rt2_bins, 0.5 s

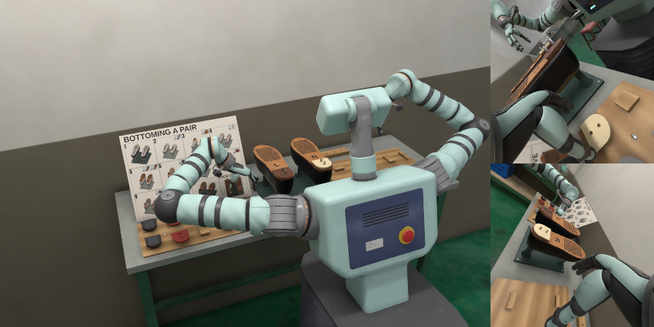R 437 -224 228, 0 0 -100, 57 82 0, 81, tips 12 -10 103, 18 88 104, 3 89 105. L 476 222 71, 0 0 -100, 8 100 0, 69, tips 12 2 105, 18 -80 106, 3 -80 105. Base. Camera -710 601 913, 82 -27 -51, -33 -94 -4

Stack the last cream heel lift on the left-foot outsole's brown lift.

0 128 128 128 128 128 128 0 128 128 128 128 128 128 128 128 128 128 129 110 128 128 127 36 128 128 128 128 128 128 128 128 128 128 128 128
